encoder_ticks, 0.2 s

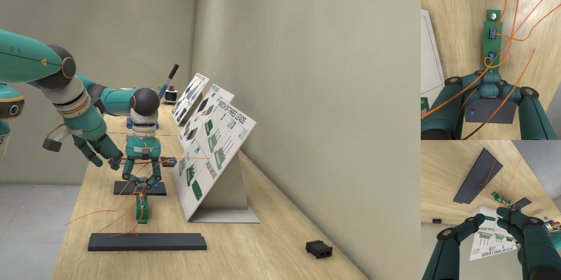R joints 51 100 -35 139 91 -43 -70, 392 -199 195, 37 49 -79, -68 72 14, 20, tips 0 -19 146, 12 18 146, -12 18 147. L joints 76 30 -54 91 64 -100 68, 476 34 49, 2 0 -100, -100 2 -2, 0, tips 0 -7 112, 12 6 126, -12 6 126. Torso joints 450. Base. Camera 421 -1020 435, 21 95 -22, 98 -19 9
2630,3181,1645,3635,3080,1557,1251,20,0,-19,146,12,18,146,-12,18,147,2911,2384,1428,3085,2777,915,2818,0,0,-7,112,12,6,126,-12,6,126,450,0,0,2048

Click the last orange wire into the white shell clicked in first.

2634,3177,1646,3629,3083,1552,1247,20,0,-20,146,12,19,147,-12,18,147,2911,2377,1423,3051,2778,924,2800,0,0,-6,124,12,10,124,-12,10,124,450,0,0,2048
